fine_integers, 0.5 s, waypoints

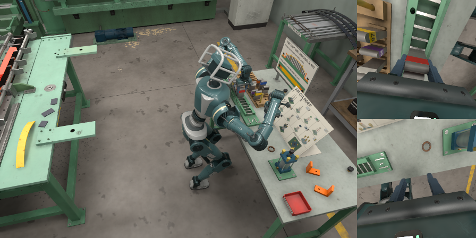R 291 -321 1091, -1 0 -100, 0 -100 0, 54. L 324 125 957, 1 0 -100, -100 1 -1, 50. Base. Camera -487 -1217 2229, 14 67 -73, 98 -22 -1
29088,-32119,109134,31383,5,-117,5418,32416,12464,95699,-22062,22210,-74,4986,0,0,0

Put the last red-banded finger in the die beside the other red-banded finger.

29051,-32146,109136,31385,6,-109,5418,32379,12484,95263,-22068,22213,-90,3999,-9,14,0
